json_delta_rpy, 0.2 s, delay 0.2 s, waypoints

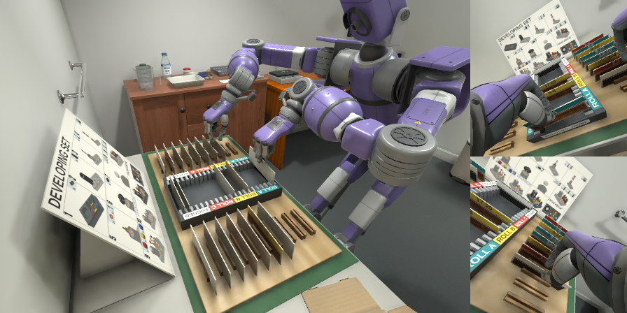R 530 -208 934, 0 0 -100, 100 0 0, 2, tips 15 35 124, 16 59 126, 6 43 74, -10 40 66. L 472 5 952, 8 -8 -99, -99 -13 -7, 0, tips 16 -40 124, 17 -51 125, 7 -45 63, -10 -42 56. Base. Camera 824 536 1348, -38 -76 -52, -90 44 0

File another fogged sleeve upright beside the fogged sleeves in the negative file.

{"right": {"position": {"x": -0.1, "y": -0.2, "z": -10.2}, "rotation": {"roll": 0.0, "pitch": -0.2, "yaw": 0.0}, "thumb": {"thumb_x": 0.1, "thumb_y": 0.6, "thumb_z": 0.1}, "index": {"index_x": -0.5, "index_y": -1.1, "index_z": 0.0}, "middle": {"middle_x": 0.0, "middle_y": 0.0, "middle_z": 0.1}, "ring": {"ring_x": 0.0, "ring_y": -0.1, "ring_z": -0.8}}, "left": {"position": {"x": 0.1, "y": -1.4, "z": -15.9}, "rotation": {"roll": 2.6, "pitch": -0.1, "yaw": 0.0}, "thumb": {"thumb_x": 1.8, "thumb_y": -10.7, "thumb_z": -3.9}, "index": {"index_x": 1.4, "index_y": 10.4, "index_z": -4.1}, "middle": {"middle_x": 0.0, "middle_y": 0.0, "middle_z": -0.1}, "ring": {"ring_x": 0.1, "ring_y": 0.8, "ring_z": 0.5}}, "base": {"forward": 0.5, "left": -0.6, "turn_left": 0.0}}
